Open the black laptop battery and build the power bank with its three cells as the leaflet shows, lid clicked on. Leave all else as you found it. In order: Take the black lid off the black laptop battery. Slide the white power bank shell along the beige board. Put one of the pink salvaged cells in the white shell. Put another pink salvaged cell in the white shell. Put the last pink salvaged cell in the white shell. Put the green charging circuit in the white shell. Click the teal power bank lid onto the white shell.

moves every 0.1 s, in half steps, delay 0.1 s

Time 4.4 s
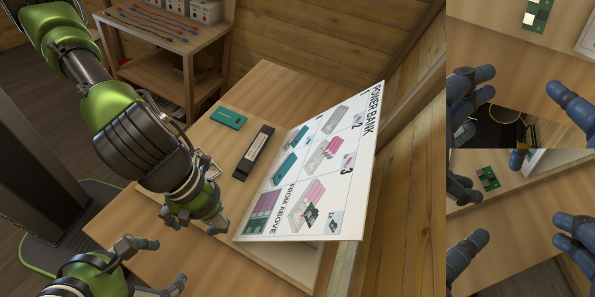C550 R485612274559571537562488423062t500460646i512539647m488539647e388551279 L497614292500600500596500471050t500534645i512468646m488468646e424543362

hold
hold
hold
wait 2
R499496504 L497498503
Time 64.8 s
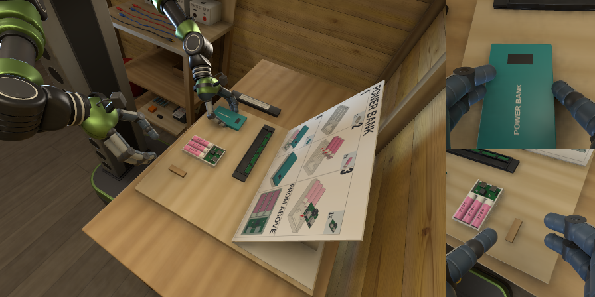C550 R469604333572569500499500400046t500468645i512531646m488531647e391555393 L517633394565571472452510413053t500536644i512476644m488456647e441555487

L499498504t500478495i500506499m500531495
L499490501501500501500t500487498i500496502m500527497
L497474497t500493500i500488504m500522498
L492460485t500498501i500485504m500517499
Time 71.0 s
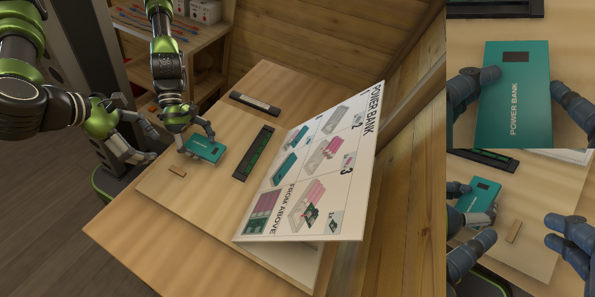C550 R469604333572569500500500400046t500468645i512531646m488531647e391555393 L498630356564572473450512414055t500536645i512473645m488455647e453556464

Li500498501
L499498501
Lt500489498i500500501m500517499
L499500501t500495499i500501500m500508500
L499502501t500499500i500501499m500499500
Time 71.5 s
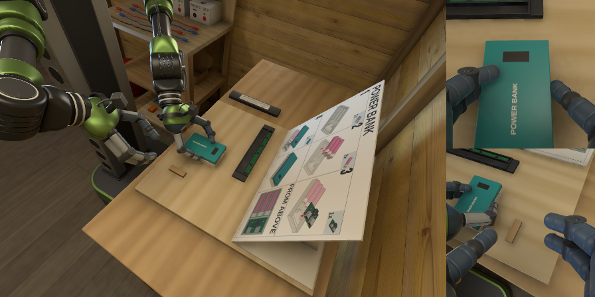C550 R469604333572569500500500400046t500468645i512531646m488531647e391555393 L498630356564572473450512414056t500536645i512472646m488455647e453555464

L499504501t500502500i500499499m500498500
L499506501t500503500i500497500m500497500
Lt500504500i500495500m500497500
Lt500509500i500487501m500493500
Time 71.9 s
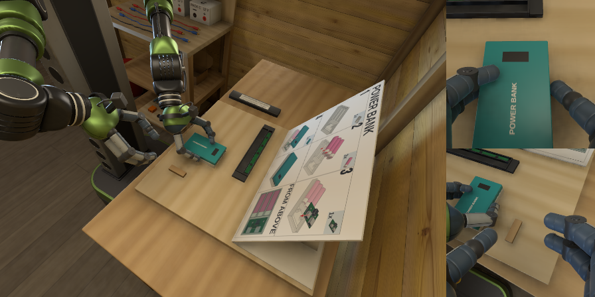C550 R469604333572569500499500400046t500468645i512531646m488531647e391555393 L498631356564572473450512414061t500539645i512470646m488452647e453555464

L499492504t500516500i500474501m500485500
L499474504t500516500i500469500
L508460521i500479499m500493499
L522456553499502501500i500494499m500501499
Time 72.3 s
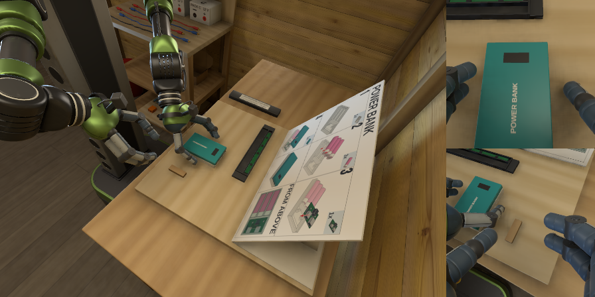C550 R469604333572569500500500400046t500468645i512531646m488531647e391555392 L498628356564572473450512414099t500556646i512442646m488438647e452556466

L538460589496506502500i500502500m500505499
L552466618494508503500m500505500
L558470632493510502500
L561474637493510502500
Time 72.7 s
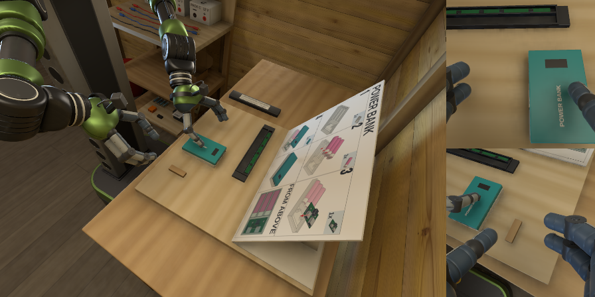C550 R469604333572569500500500400046t500468645i512531646m488531647e391555393 L505622373561573468446509416097t500557645i512443646m488443647e448556482

L561474637492510500500
L563474636493510499500
L563474636494510500500
L561474637494510500500
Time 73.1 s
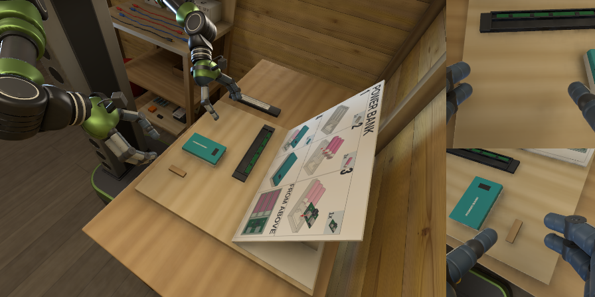C550 R469604333572569500500500400046t500468645i512531646m488531647e391555392 L516618396558572462441505420096t500557645i512443646m488444647e436554491

L558476632493510502500
L555478624494508500500
L549480607496506502500
L539484587499506501500
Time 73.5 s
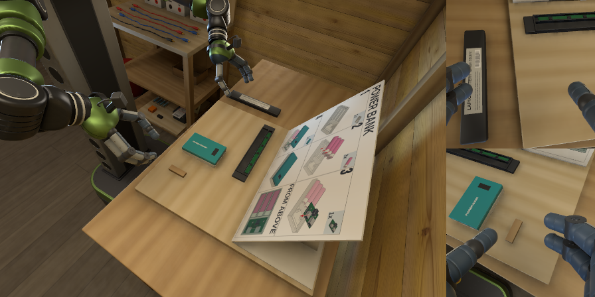C550 R469604333572569500500500400046t500468645i512531646m488531647e391555392 L525614417555571455436501423096t500557645i512443646m488444647e427553485

L528490561
L516496533
hold
hold
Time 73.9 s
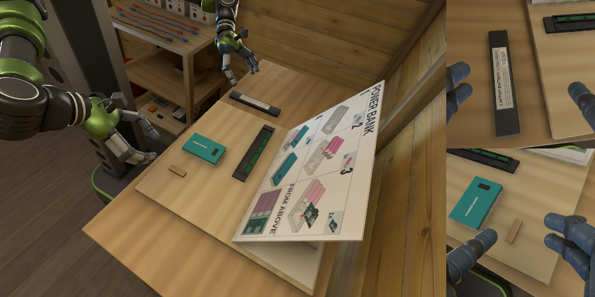C550 R469604333572569500499500400046t500468645i512531646m488531647e391555392 L529613424554571454435500424096t500557645i512443646m488444647e428554481

hold
hold
hold
hold
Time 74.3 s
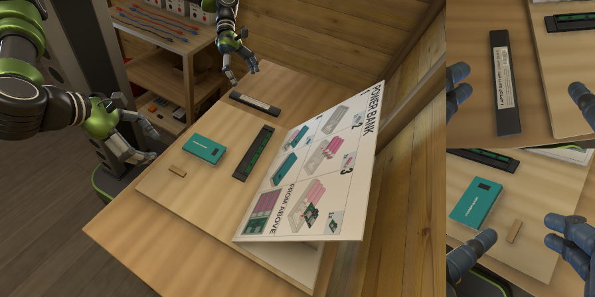C550 R469604333572569500500500400046t500468645i512531646m488531647e391555392 L529613425554571454435500424096t500557645i512443646m488444647e428554481

hold
hold
hold
hold
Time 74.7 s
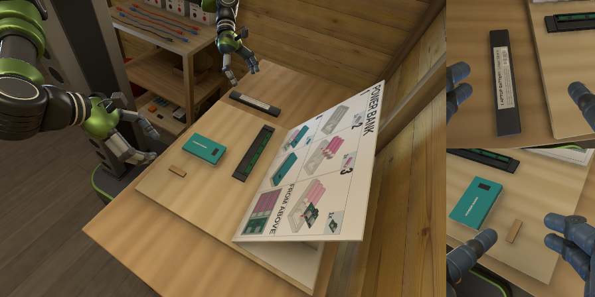C550 R469604333572569500500500400046t500468645i512531646m488531647e391555392 L529613425554571455435501424096t500557645i512443646m488444647e428554481

done
